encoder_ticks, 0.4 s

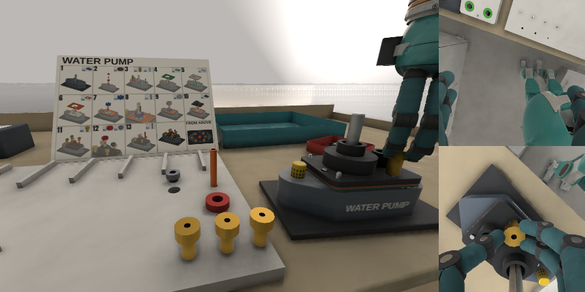R joints 44 117 -35 135 108 -73 -76, 282 -372 111, -1 0 -100, -45 90 0, 15, tips 0 -16 144, 12 16 146, -12 16 145. L joints 138 85 -83 101 -51 114 -37, 344 275 398, 0 0 -100, 0 -100 0, 126, tips 0 75 145, 12 -74 147, -12 -74 147. Torso joints 473. Base. Head -29 18. Camera 190 -45 189, 83 -45 -31, -48 -88 0
2550,3375,1646,3587,3277,1219,1178,15,0,-16,144,12,16,146,-12,16,145,3616,3010,1108,3193,1468,3348,1628,126,0,75,145,12,-74,147,-12,-74,147,473,0,0,2048,1723,2256

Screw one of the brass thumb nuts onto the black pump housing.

2574,3377,1625,3591,3280,1217,1782,0,0,-3,138,12,6,142,-12,5,141,3616,3011,1108,3193,1468,3348,1627,126,0,75,145,12,-74,147,-12,-74,147,473,0,0,2048,1725,2255
